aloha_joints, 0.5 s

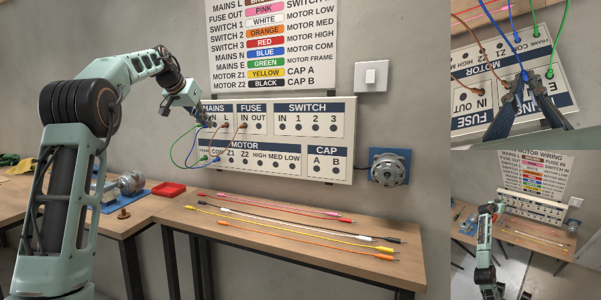R joints -22 23 0 58 -20 56 27, 705 193 283, 73 0 -68, 1 100 0, 10. Torso joints 89. Base. Camera -86 -352 412, 83 50 -23, 50 -86 -6
[-0.391, 0.393, 0.001, 1.014, -0.346, 0.985, 0.478, 0.08, 0.089, 0.000, 0.000, 0.000]

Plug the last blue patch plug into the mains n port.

[-0.361, 0.510, 0.025, 0.781, -0.290, 1.164, 0.400, 0.00, 0.089, 0.000, 0.000, 0.000]
